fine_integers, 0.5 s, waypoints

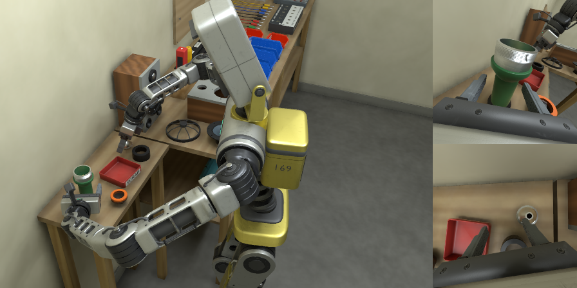R 498 -246 918, 36 1 -93, 0 -100 -1, 72. L 544 18 928, 23 -94 -24, -97 -24 0, 76. Base. Camera 34 1005 1960, 7 -78 -62, -99 -13 4
49792,-24604,91827,-30809,95,-5742,7230,54436,1821,92789,15778,-12412,12392,7597,0,0,0

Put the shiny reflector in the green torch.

51117,-30456,90579,-31032,2889,-5697,7230,54440,1822,92784,15778,-12412,12392,7597,-7,2,2
